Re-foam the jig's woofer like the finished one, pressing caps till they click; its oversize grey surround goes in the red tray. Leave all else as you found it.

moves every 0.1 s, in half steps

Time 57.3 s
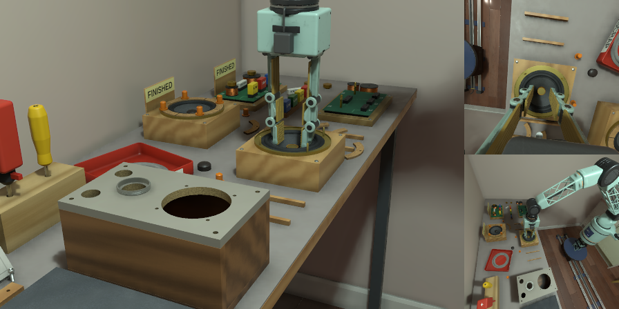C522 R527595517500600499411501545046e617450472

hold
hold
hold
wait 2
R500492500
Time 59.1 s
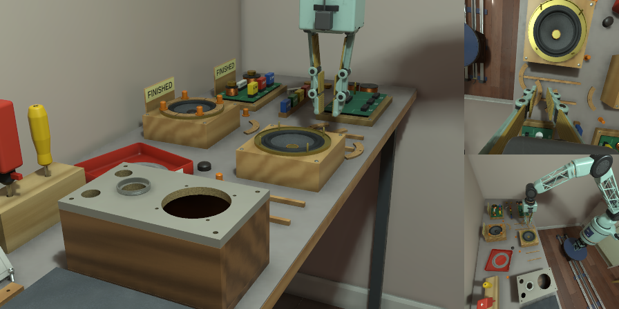C522 R551592554500600499411501546028e632447492

R526544542
R513534522
R506522509
R503510502
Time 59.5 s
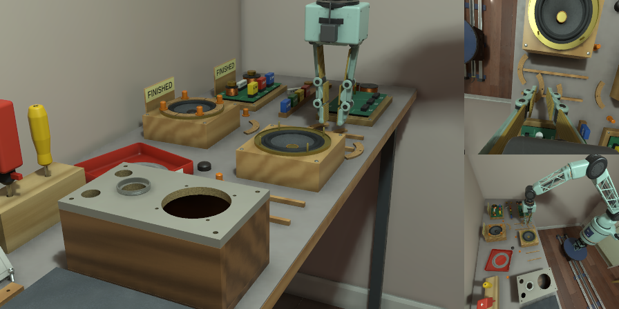C522 R554599558500600500411501546028e632451496

hold
hold
hold
R500506500
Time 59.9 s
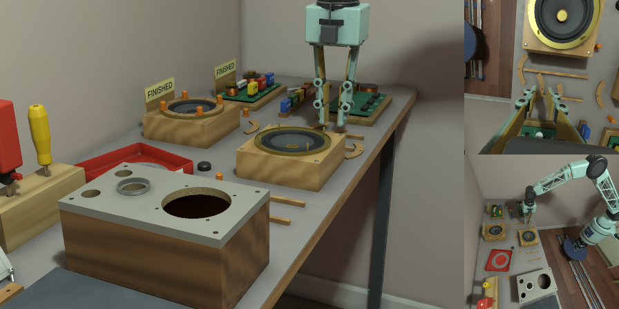C522 R554599558500600500411500546028e632451496

R500514500
R498522499502502501500
R498528499
R500526500
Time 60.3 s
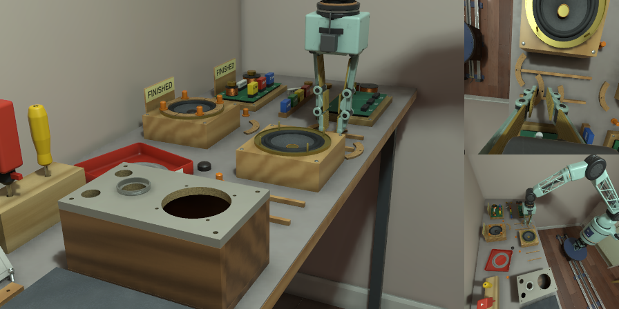C522 R554604558500600501412500547028e631453497

R500526500499500502500
R501516498
R500510500
hold
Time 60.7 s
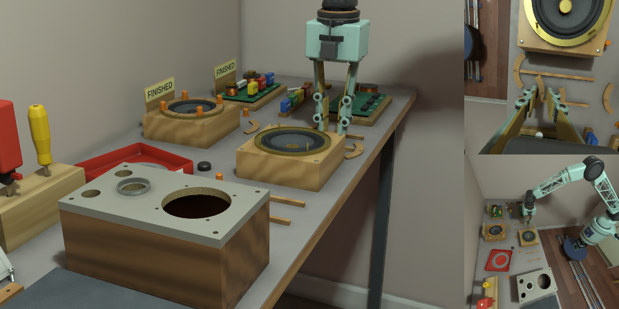C522 R554608558499600500412499547028e630455498

hold
R500500500500500500487
hold
hold
hold
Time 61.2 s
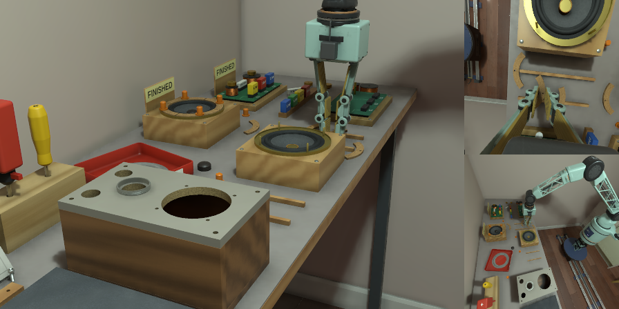C522 R554608558499600500412499547018e630455498

hold
hold
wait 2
R500494500
R498484499500498500500
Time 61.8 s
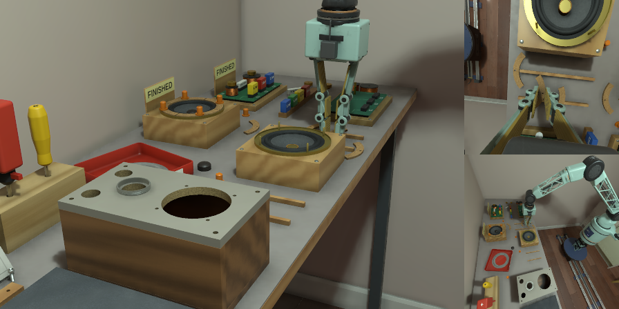C522 R554607558499600500411499546018e630455498

R492466491500490500500
R483452480500484500500
R468442463501478498500
R453438449501470498500
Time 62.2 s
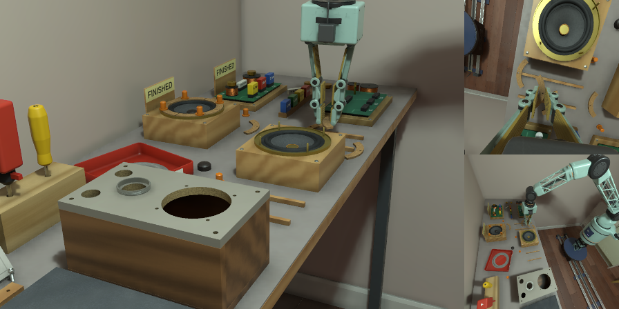C522 R549596552499600501406499533018e631450493

R441446435498466499500
R436456432498466499500
R433466429500468500500
R431472425500468500500
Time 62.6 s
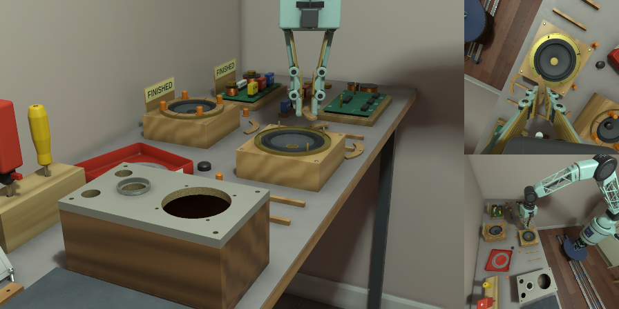C522 R535587537500600501400500509018e625448483

R431476425499466502500
R430482424499466502500
R431490425499466502500
R433500427499468502500
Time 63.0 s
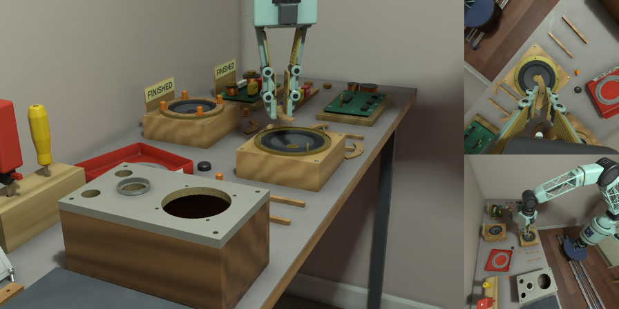C522 R519583521500600501402500482018e618450473

R445512441499474502500
R458518453499480502500
R475520473499488502500
R488518489499494502500
